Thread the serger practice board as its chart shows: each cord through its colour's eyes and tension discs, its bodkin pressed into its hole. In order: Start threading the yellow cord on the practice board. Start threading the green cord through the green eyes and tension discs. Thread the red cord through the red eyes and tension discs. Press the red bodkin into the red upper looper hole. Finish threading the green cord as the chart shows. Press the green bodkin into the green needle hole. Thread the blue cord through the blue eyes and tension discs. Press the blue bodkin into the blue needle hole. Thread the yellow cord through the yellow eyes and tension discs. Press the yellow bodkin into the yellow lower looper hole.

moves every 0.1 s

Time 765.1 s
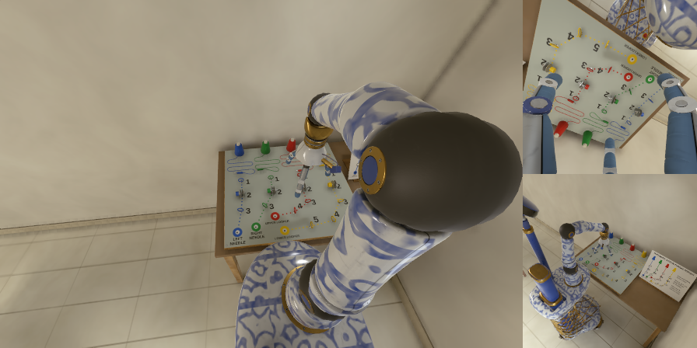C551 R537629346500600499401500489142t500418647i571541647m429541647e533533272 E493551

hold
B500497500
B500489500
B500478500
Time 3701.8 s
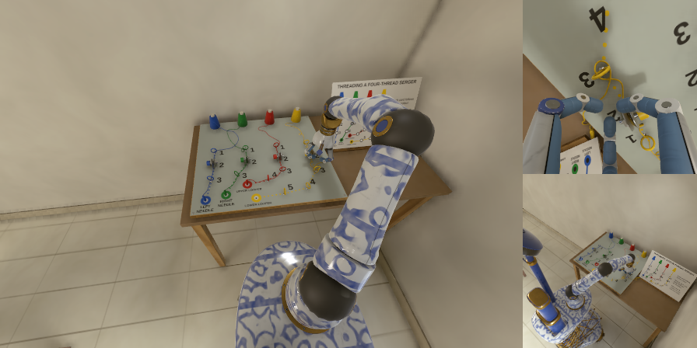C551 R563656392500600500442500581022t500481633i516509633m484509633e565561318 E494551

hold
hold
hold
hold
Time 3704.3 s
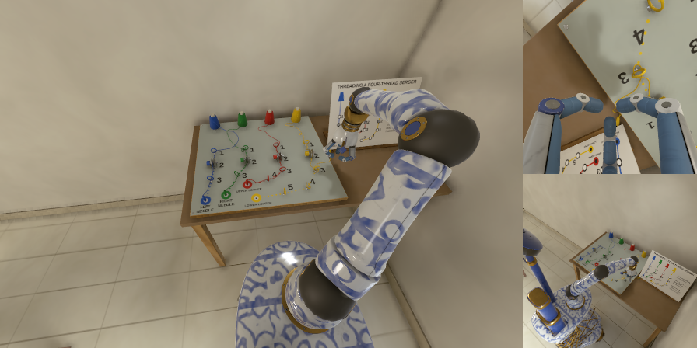C551 R578643382500600500442500581022t500481633i516509633m484509633e569553306 E494551

R498510515500497500500
R498517520500496500500
R498522521500496500500
R498523515
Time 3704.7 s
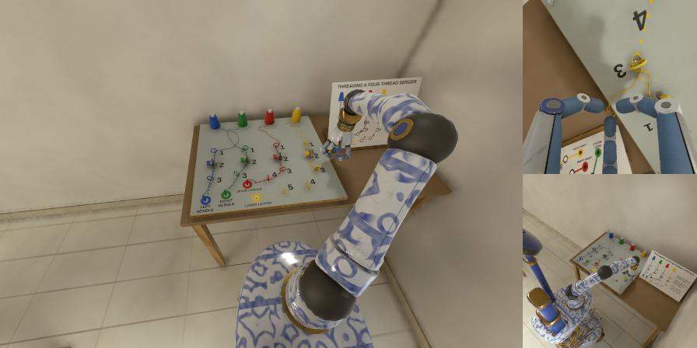C551 R577650390500600499437500578020t500482633i515509633m484509633e571561314 E494551

R499520509501499500500
R499511503
hold
R500500500
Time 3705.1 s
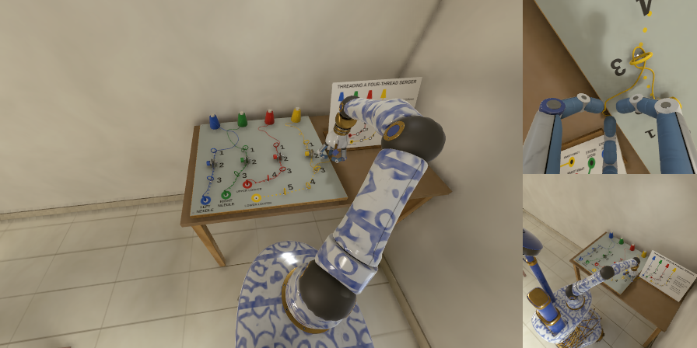C551 R576655392500600500437500577020t500482633i515509633m484509633e572564316 E494551

hold
hold
hold
R500504500
R500509501
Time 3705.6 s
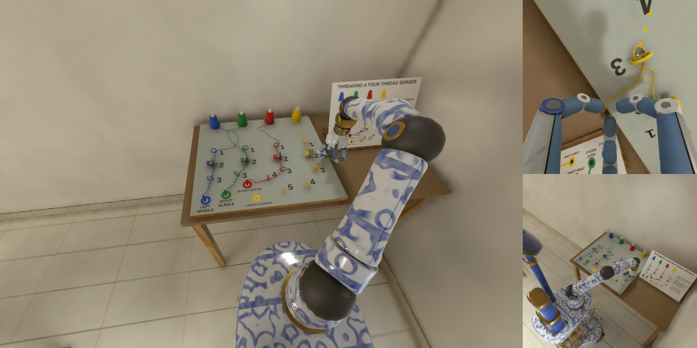C551 R576656392500600500437500577020t500482633i515509633m484509633e572564317 E494551

R499513502
R499513502
R500512502
R500511501
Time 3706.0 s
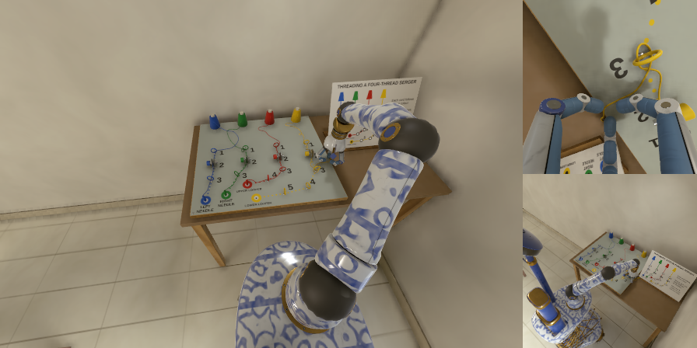C551 R576662393500600500437500577020t500482633i515509633m484509633e572567319 E494551

R500508500
R500505500
R500503500
hold
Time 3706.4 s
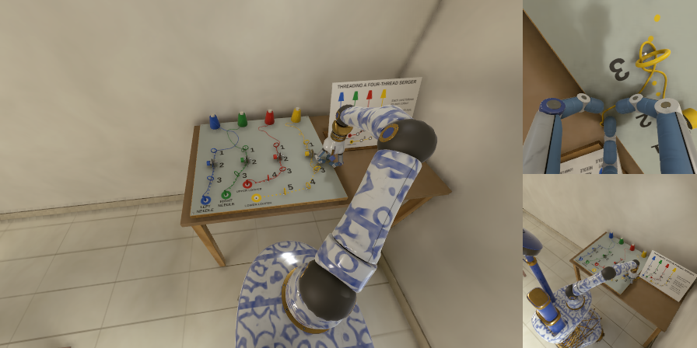C551 R576664393500600500437500577020t500482632i515509632m484509633e572567319 E494551

Ri501500501
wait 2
R500501500t500505500i497498501m504497500
hold
Ri496498501m504497500
Rt500504500i496498501m505497500
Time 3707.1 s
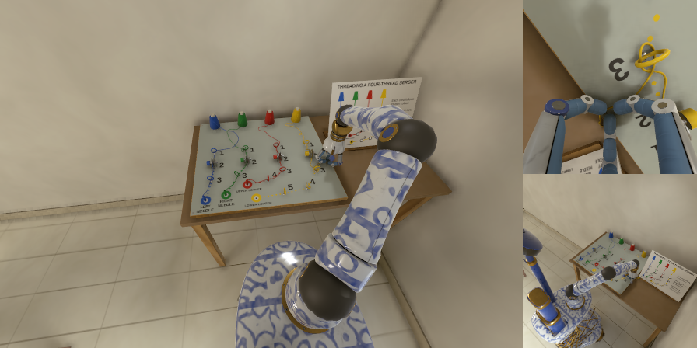C551 R576664393500600500437500577011t500487632i512507632m488506633e572567319 E494551

R501500500t500504500i496498501m505497500
Rt500504500i496498501m505498500
Rt500504500i496498500m505497499
Rt500504500i496498500m505497499
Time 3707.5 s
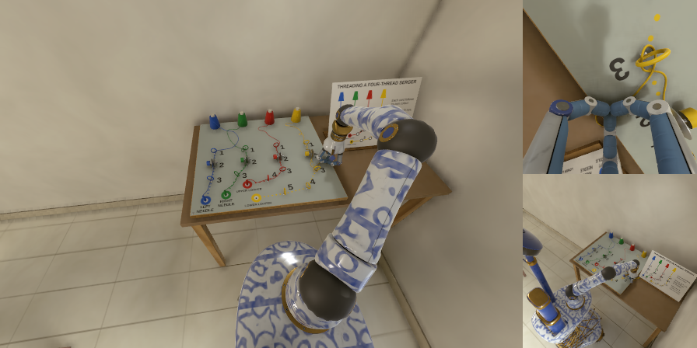C551 R576664393500600500437500577000t500492633i507504632m494504633e572567319 E494551

Rt500505500i496498500m505497499
Rt500505499i496498500m505497499
Rt500506499i495497500m506497499
Rt500507498m506496498
R500501500t500504497i497498497m505497496
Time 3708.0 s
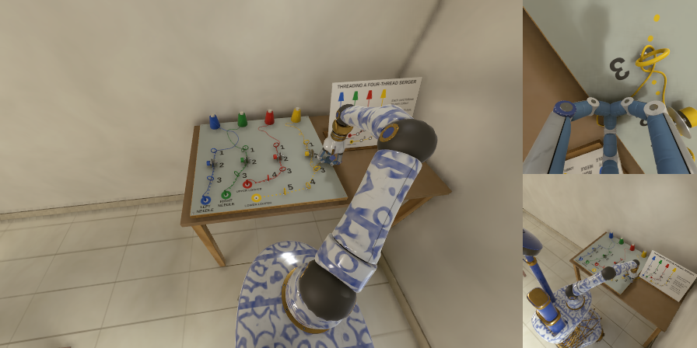C551 R576664393500600500437500577000t500494635i506504634m495504635e572567319 E494551

Rt500507495i494496494m508495493
R499501500i493496494
Ri493496495
hold
R500500500
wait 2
R500499500
R500498500
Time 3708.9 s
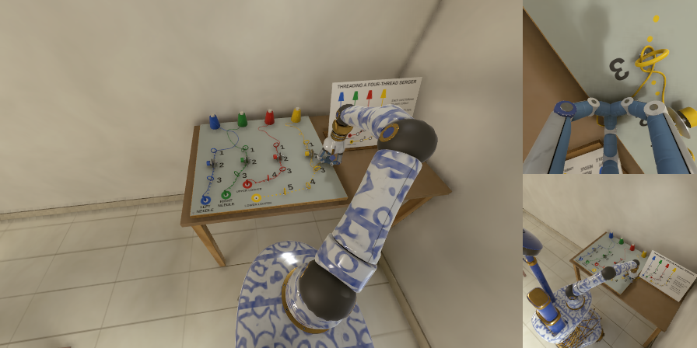C551 R576663393500600500437500577000t500494634i506504634m495504635e572567319 E494551

R500497500
R500496500
R500496500500500499500
R500497500
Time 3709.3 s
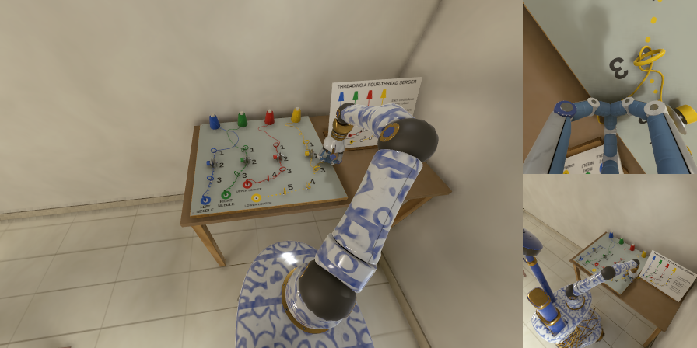C551 R576662393500600500437500577000t500494634i506504634m495504635e572566319 E494551

hold
R500499500
hold
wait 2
R502500499
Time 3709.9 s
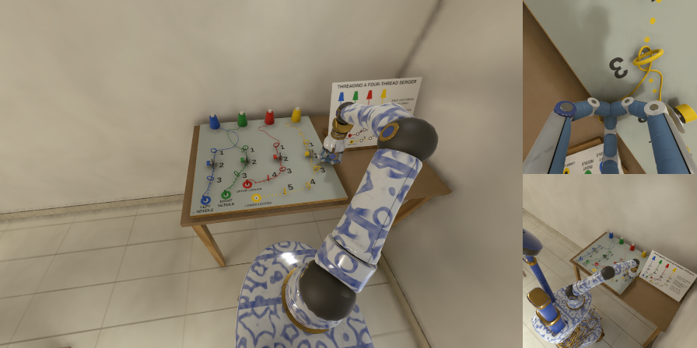C551 R576662393501600500437500577000t500494634i506504634m495504635e572566319 E494551

R503499497
R504499497
R504499497
R504499497
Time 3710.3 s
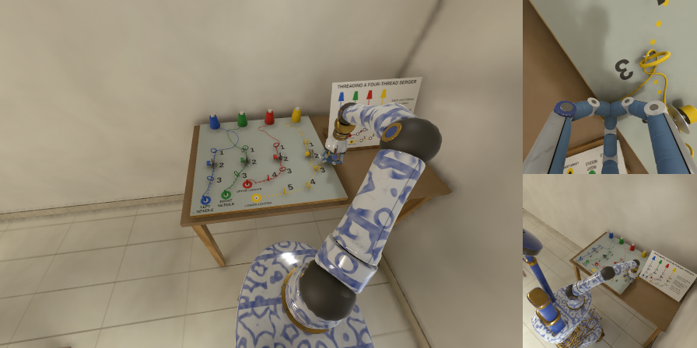C551 R578661391501600500437500577000t500494634i506504634m495504635e572566318 E494551

R504499497
R504499497
R504499497
R504499497
